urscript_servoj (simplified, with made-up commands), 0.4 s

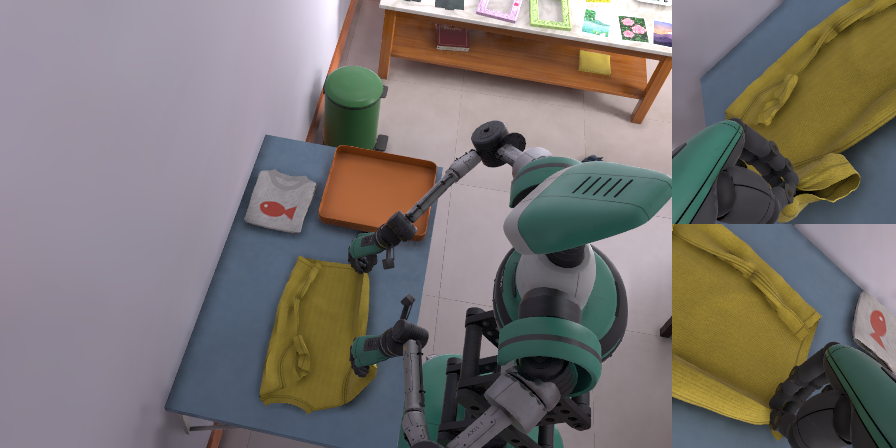R joints 46 57 -75 114 29 -62 67, 430 -181 41, -12 1 -99, 99 1 -12, 0, tips 15 43 123, 21 55 126, 4 53 124, -13 49 122, -28 51 109. L joints 66 52 -95 129 29 -77 87, 365 108 91, -13 0 -99, -99 -1 13, 0, tips 15 -47 121, 21 -54 125, 4 -54 125, -12 -51 122, -28 -53 109. Torso joints 305. Base. Camera 347 862 1705, 9 -57 -81, -98 -21 4
right: servoj([0.8071, 0.9949, -1.3083, 1.9834, 0.5023, -1.0804, 1.1668])
right: rq_move(255)
right: set_thumb([0.015, 0.043, 0.123])
right: set_index([0.021, 0.055, 0.126])
right: set_middle([0.004, 0.053, 0.124])
right: set_ring([-0.013, 0.049, 0.122])
right: set_little([-0.028, 0.051, 0.109])
left: servoj([1.1444, 0.9116, -1.6616, 2.2478, 0.5048, -1.3432, 1.5168])
left: rq_move(255)
left: set_thumb([0.015, -0.047, 0.121])
left: set_index([0.021, -0.054, 0.125])
left: set_middle([0.004, -0.054, 0.125])
left: set_ring([-0.012, -0.051, 0.122])
left: set_little([-0.028, -0.053, 0.109])
set_torso([0.305])
set_base([0.000, 0.000, 0.0000])

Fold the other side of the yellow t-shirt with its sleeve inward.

right: servoj([0.8460, 0.9700, -1.2929, 1.9419, 0.6020, -1.1099, 1.1012])
right: set_thumb([0.017, 0.057, 0.117])
right: set_index([0.020, 0.044, 0.121])
right: set_middle([0.005, 0.049, 0.123])
right: set_little([-0.028, 0.050, 0.109])
left: servoj([1.1991, 0.8893, -1.5929, 2.1580, 0.6730, -1.3252, 1.4079])
left: set_thumb([0.017, -0.056, 0.117])
left: set_index([0.020, -0.046, 0.121])
left: set_middle([0.004, -0.051, 0.123])
set_base([0.000, 0.000, 0.0004])
